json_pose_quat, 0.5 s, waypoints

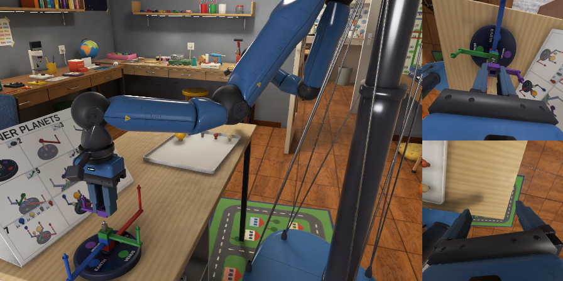R 476 -298 139, 16 -3 -99, 56 -82 12, 94. L 377 673 132, 0 0 -100, 99 17 0, 23. Base. Camera -106 1075 535, 44 -81 -38, -88 -48 2
{"right": {"position": [0.476, -0.298, 0.139], "rotation": [0.040, 0.951, 0.298, 0.074], "gripper": 0.094}, "left": {"position": [0.377, 0.673, 0.132], "rotation": [0.002, 0.643, 0.766, 0.000], "gripper": 0.023}, "base": [0.000, 0.000, 0.000]}

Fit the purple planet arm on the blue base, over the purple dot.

{"left": {"position": [0.375, 0.681, 0.109], "gripper": 0.014}}
